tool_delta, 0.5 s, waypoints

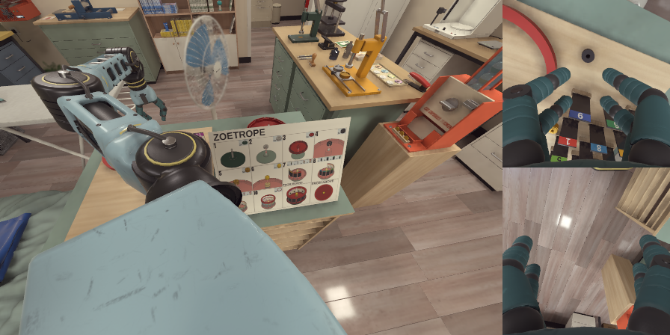R 425 269 -68, 0 100 0, -52 0 85, 112, tips 19 -66 131, 19 66 131, -19 66 131, -19 -66 131. L -403 450 587, 0 100 0, 87 0 49, 33, tips 18 25 131, 19 -25 131, -19 -25 131, -19 25 131. Base. Head 59 54. Camera 580, 0 81 59, 100 0 0

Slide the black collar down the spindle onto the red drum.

R499500500500500500500 L509504608500500499499t500500500i500500500m500499500r500500500 B500500500 E499500
